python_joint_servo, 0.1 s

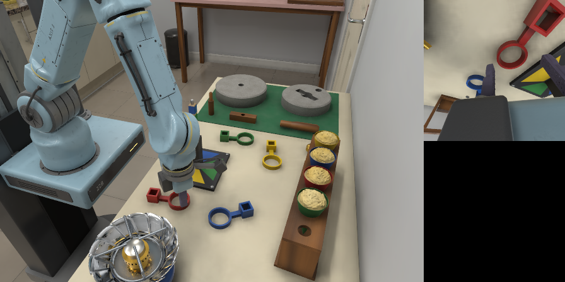R joints 2 31 -12 125 7 29 103, 458 -82 40, 0 0 -100, -71 71 0, 72. Torso joints 469. Base. Camera 687 -497 568, -27 75 -61, 95 32 -3
arm.servo_j([0.041, 0.537, -0.203, 2.189, 0.117, 0.502, 1.792])
arm.gripper.move(0.072)
torso.move(0.469)
base.move(0.000, 0.000, 0.000)

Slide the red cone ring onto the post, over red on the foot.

arm.servo_j([0.053, 0.578, -0.183, 2.205, 0.158, 0.435, 1.796])
